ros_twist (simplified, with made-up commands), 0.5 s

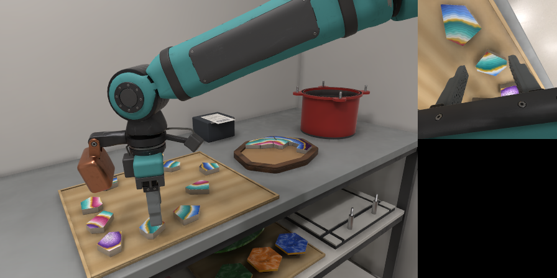R 472 343 54, 0 -1 -100, -88 48 0, 63. Camera 23 556 359, 74 -58 -33, -63 -78 -4

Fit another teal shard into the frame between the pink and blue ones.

twist: {linear: {x: -0.003, y: 0.007, z: -0.012}, angular: {x: 0.00, y: -0.01, z: -0.01}}
gripper: {position: 0.063}
